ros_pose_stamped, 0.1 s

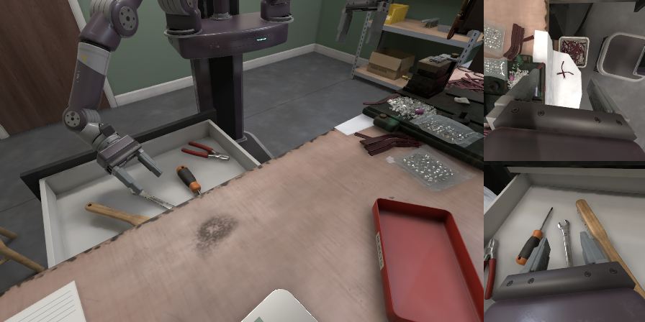R 485 -441 85, 67 47 -57, 58 -82 1, 60. L 463 195 336, 19 -29 -94, -98 -5 -19, 94. Camera 1006 -410 542, -69 31 -65, 43 90 -2
right_pose: {position: {x: 0.4851, y: -0.4405, z: 0.0853}, orientation: {x: -0.845, y: -0.270, z: -0.442, w: 0.137}}
right_gripper: {position: 0.0596}
left_pose: {position: {x: 0.4632, y: 0.1949, z: 0.3361}, orientation: {x: 0.702, y: -0.690, z: 0.172, w: 0.037}}
left_gripper: {position: 0.0940}

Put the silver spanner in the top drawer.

right_pose: {position: {x: 0.4640, y: -0.4553, z: 0.1319}, orientation: {x: -0.844, y: -0.272, z: -0.441, w: 0.139}}
left_pose: {position: {x: 0.4630, y: 0.1950, z: 0.3363}, orientation: {x: 0.702, y: -0.690, z: 0.173, w: 0.037}}
